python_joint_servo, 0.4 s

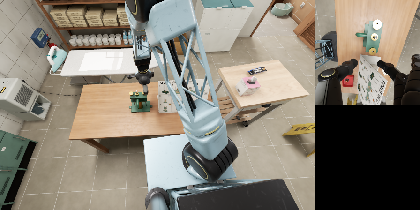R joints -31 34 -13 120 16 27 7, 586 195 1112, 1 0 -100, 100 -2 1, 55, tips 0 -40 176, 30 120 161, 0 38 178, -30 122 160. Torso joints 747. Base. Camera 6 194 1881, 49 -7 -87, -15 -99 0
arm.servo_j([-0.542, 0.594, -0.224, 2.089, 0.271, 0.475, 0.130])
arm.gripper.move(0.055)
arm.move_thumb(0.000, -0.040, 0.176)
arm.move_index(0.030, 0.120, 0.161)
arm.move_middle(0.000, 0.038, 0.178)
arm.move_ring(-0.030, 0.122, 0.160)
torso.move(0.747)
base.move(0.000, 0.000, 0.000)

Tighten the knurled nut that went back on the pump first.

arm.servo_j([-0.584, 0.434, -0.255, 2.270, 0.235, 0.459, 0.157])
arm.gripper.move(0.092)
arm.move_thumb(0.000, -0.061, 0.176)
arm.move_index(0.030, 0.124, 0.157)
arm.move_middle(0.000, 0.057, 0.178)
arm.move_ring(-0.030, 0.124, 0.157)
